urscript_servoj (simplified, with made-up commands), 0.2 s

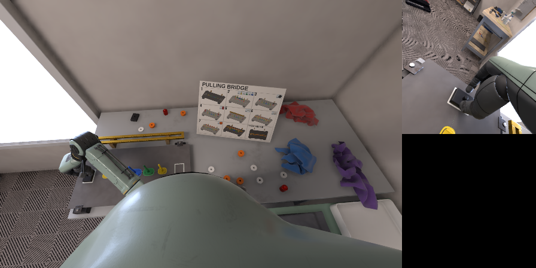R joints -42 21 92 25 -85 -38, 446 469 76, -2 1 -100, 10 100 1, 12, tips 20 35 149, 21 78 150, 8 53 88, -13 49 80. Torso joints 715. Base. Head -10 58. Camera 98 -12 821, 53 -10 -84, -18 -98 0
servoj([-0.7378, 0.3664, 1.6120, 0.4332, -1.4793, -0.6576])
rq_move(229)
set_thumb([0.020, 0.035, 0.149])
set_index([0.021, 0.078, 0.150])
set_middle([0.008, 0.053, 0.088])
set_ring([-0.013, 0.049, 0.080])
set_torso([0.715])
set_base([0.000, 0.000, 0.0000])
set_head([-0.1793, 1.0044])

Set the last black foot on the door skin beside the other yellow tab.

servoj([-0.7332, 0.3848, 1.6540, 0.4276, -1.5295, -0.6260])
rq_move(224)
set_thumb([0.020, 0.032, 0.149])
set_index([0.021, 0.080, 0.150])
set_middle([0.007, 0.052, 0.089])
set_base([0.000, 0.000, -0.0004])
set_head([-0.1775, 1.0041])
